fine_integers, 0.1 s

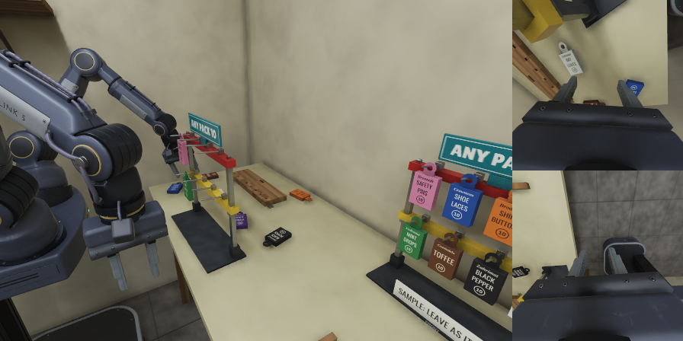R 292 -510 224, 0 0 -100, -100 -5 0, 40. L 545 120 133, 29 8 -95, -83 51 -21, 76. Base. Camera 300 -921 559, 45 81 -38, 87 -49 -2
29244,-51003,22396,-22776,21577,-24,4018,54526,12048,13336,-14206,24648,-1172,7643,0,0,0

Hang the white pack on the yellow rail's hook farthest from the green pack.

29255,-50996,22394,-22778,21576,-25,4018,58262,11735,11892,-16267,24533,-907,7643,-16,3,0
